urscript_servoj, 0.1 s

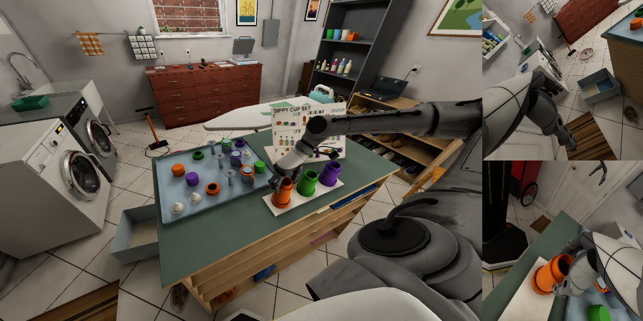R joints 40 102 -51 128 128 -52 -65, 418 -373 108, 0 0 -100, 4 100 0, 56, tips 13 15 134, 26 87 136, 7 87 135, -11 47 60. L joints -14 72 42 134 77 -90 28, 425 524 251, 0 0 -100, -100 0 0, 104, tips 9 10 133, 25 -112 135, 6 -113 135, -11 -113 131. Torso joints 729. Base. Head -27 40. Camera 129 -38 578, 68 -35 -64, -45 -89 0
servoj([0.7050, 1.7788, -0.8894, 2.2305, 2.2390, -0.9058, -1.1339]) # right
rq_move(117) # right
set_thumb([0.013, 0.015, 0.134]) # right
set_index([0.026, 0.087, 0.136]) # right
set_middle([0.007, 0.087, 0.135]) # right
set_ring([-0.011, 0.047, 0.060]) # right
servoj([-0.2385, 1.2594, 0.7258, 2.3380, 1.3501, -1.5638, 0.4895]) # left
rq_move(0) # left
set_thumb([0.009, 0.010, 0.133]) # left
set_index([0.025, -0.112, 0.135]) # left
set_middle([0.006, -0.113, 0.135]) # left
set_ring([-0.011, -0.113, 0.131]) # left
set_torso([0.729])
set_base([0.000, 0.000, 0.0000])
set_head([-0.4716, 0.6992])

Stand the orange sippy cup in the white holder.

servoj([0.6969, 1.7723, -0.8951, 2.2302, 2.2273, -0.8967, -1.1357]) # right
rq_move(153) # right
set_thumb([0.013, 0.038, 0.130]) # right
set_index([0.025, 0.076, 0.134]) # right
set_middle([0.007, 0.075, 0.133]) # right
set_ring([-0.011, 0.046, 0.061]) # right
